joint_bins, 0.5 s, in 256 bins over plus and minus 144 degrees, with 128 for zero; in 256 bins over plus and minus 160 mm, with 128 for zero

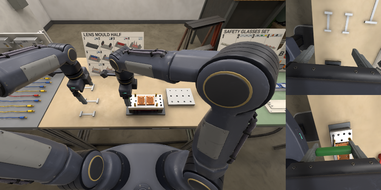R joints -54 35 -11 91 -9 69 141, 368 70 181, 0 0 -100, 100 -5 0, 83. L joints 2 6 2 105 -22 70 -82, 387 278 188, 0 0 -100, 100 0 0, 106. Torso joints 513. Base. Head 0 55. Camera 44 1 656, 57 0 -82, 0 -100 0

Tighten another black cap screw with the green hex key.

131 128 132 127 126 130 114 161 128 128 128 128 128 128 128 246 128 128 128 128 128 128
